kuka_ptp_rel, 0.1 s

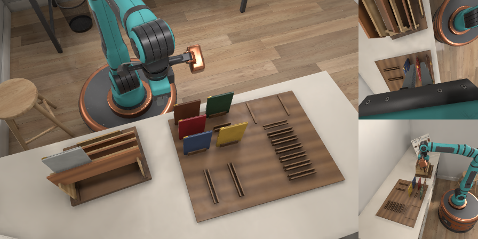R joints 0 -8 94 -1 94 -78, 564 0 273, 0 -1 -100, -98 20 0, 14. Base. Camera 998 -154 930, -45 23 -86, 47 88 -1

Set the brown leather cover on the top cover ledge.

PTP_REL {A1 -2.14, A2 -0.29, A3 1.52, A4 0.45, A5 -1.30, A6 2.52}
